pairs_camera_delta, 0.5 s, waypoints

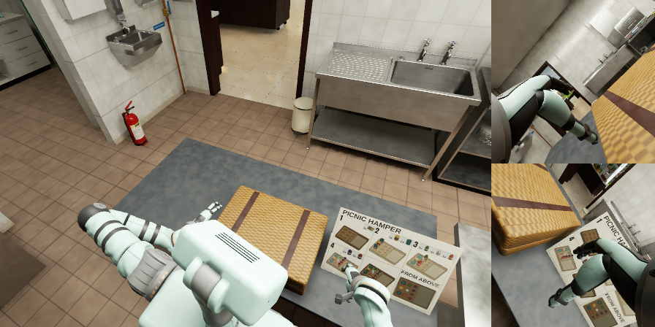R 346 414 890, 4 71 70, 13 -70 71, 81, tips 13 -11 103, 18 89 104, 3 89 105. L -128 223 1096, 40 13 91, -38 93 3, 81, tips 13 11 103, 17 -89 104, 3 -90 105. Base. Camera 1944, -5 -71 -70

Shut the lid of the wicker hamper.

R: position x=+0 y=+0 z=+0 thumb thumb_x=+0 thumb_y=+0 thumb_z=+1 index index_x=+0 index_y=+0 index_z=+1 middle middle_x=+0 middle_y=+0 middle_z=+0 | L: position x=-2 y=-4 z=+2 thumb thumb_x=+0 thumb_y=+0 thumb_z=+0 index index_x=+0 index_y=+0 index_z=+0 middle middle_x=+0 middle_y=+0 middle_z=+0 | base forward=+0 left=-1 turn_left=+0.0
